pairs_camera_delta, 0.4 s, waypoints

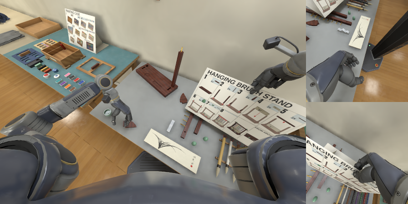R 426 -48 434, -17 69 71, 61 -49 62, 0, tips 15 42 123, 23 55 125, 7 55 125, -10 42 56, -22 42 51. L -179 118 559, -31 89 33, -91 -17 -38, 43, tips 15 -18 124, 21 -76 125, 4 -76 125, -13 -77 122, -28 -79 109. Base. Head 0 57. Camera 674, 0 -54 -84

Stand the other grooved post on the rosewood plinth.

R: position x=+99 y=+11 z=-7 rotation rx=-0.1 ry=+0.6 rz=+0.9 grip=+1 thumb thumb_x=+1 thumb_y=+14 thumb_z=-6 index index_x=-1 index_y=-7 index_z=-3 middle middle_x=-1 middle_y=-7 middle_z=-3 ring ring_x=+0 ring_y=+1 ring_z=-1 little little_x=+0 little_y=+0 little_z=+0 | L: position x=+0 y=+0 z=+0 rotation rx=+0.0 ry=+0.1 rz=+0.0 grip=+1 thumb thumb_x=+0 thumb_y=+0 thumb_z=+0 ring ring_x=+0 ring_y=+0 ring_z=+0 little little_x=+0 little_y=+0 little_z=+0 | base forward=+0 left=+0 turn_left=+0.0 | head pan=+0.0 tilt=-0.2
